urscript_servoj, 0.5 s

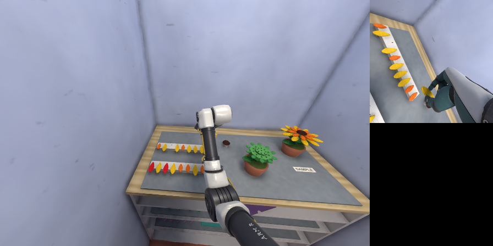R joints 47 -1 92 -9 -96 -19, 613 -261 195, 6 -29 -96, 99 16 1, 6, tips 15 32 124, 16 62 125, 6 44 66, -10 42 59, -22 40 54. Torso joints 345. Base. Head -10 31. Camera 100 -18 626, 82 -15 -55, -17 -99 0
servoj([0.8207, -0.0237, 1.6024, -0.1571, -1.6794, -0.3268])
rq_move(239)
set_thumb([0.015, 0.032, 0.124])
set_index([0.016, 0.062, 0.125])
set_middle([0.006, 0.044, 0.066])
set_ring([-0.010, 0.042, 0.059])
set_little([-0.022, 0.040, 0.054])
set_torso([0.345])
set_base([0.000, 0.000, 0.0000])
set_head([-0.1722, 0.5397])

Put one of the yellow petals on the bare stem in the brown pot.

servoj([0.8577, 0.1813, 1.5560, -0.3776, -1.8510, 0.1805])
rq_move(255)
set_thumb([0.016, 0.036, 0.123])
set_index([0.017, 0.057, 0.124])
set_middle([0.006, 0.044, 0.067])
set_little([-0.021, 0.040, 0.054])
set_base([0.000, 0.000, 0.0001])
set_head([-0.1709, 0.5397])
